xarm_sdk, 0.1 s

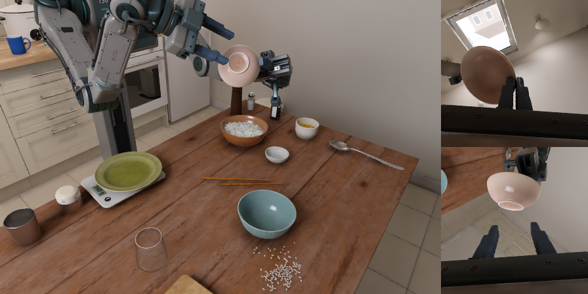R 790 -202 458, 50 73 -46, -28 64 71, 50. L 818 -101 406, 19 -89 42, 87 36 35, 4. Camera 1205 -719 631, -53 65 -55, 77 64 2
right.set_servo_cartesian([789.7, -201.8, 457.6, 123.0, 31.8, 164.7])
right.set_gripper_position(390)
left.set_servo_cartesian([818.1, -100.8, 406.4, 39.6, 56.8, -33.0])
left.set_gripper_position(27)

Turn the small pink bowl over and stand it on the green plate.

right.set_servo_cartesian([780.1, -205.9, 421.9, 132.8, 37.1, 162.2])
right.set_gripper_position(359)
left.set_servo_cartesian([827.5, -111.9, 372.5, 43.3, 68.4, -26.1])
left.set_gripper_position(0)
